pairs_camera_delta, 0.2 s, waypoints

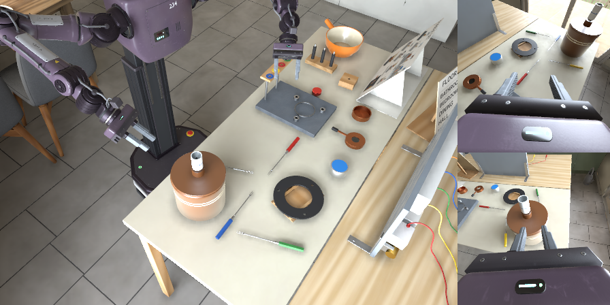R -248 -32 1148, 76 59 29, -35 74 -58, 32. L 219 -291 1415, -6 100 -7, -100 -6 5, 68. Base. Camera 1987, 0 -62 -78

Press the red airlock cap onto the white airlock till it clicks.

R: position x=+0 y=+0 z=+0 rotation rx=+0.0 ry=+0.0 rz=+0.0 | L: position x=+35 y=-24 z=+34 rotation rx=+0.0 ry=-1.3 rz=-1.5 | base forward=+0 left=+0 turn_left=+0.0
